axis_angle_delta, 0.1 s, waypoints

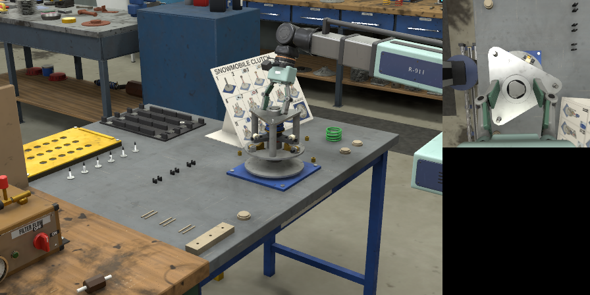R 681 3 213, 0 37 -93, 100 1 0, 63. Base. Camera -333 1516 795, 59 -72 -36, -78 -62 -2

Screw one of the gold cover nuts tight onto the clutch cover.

position: -0.7 -1.4 2.6; rotation: -0.15 -0.36 0.92 4.9
base: 0.0 0.0 0.0
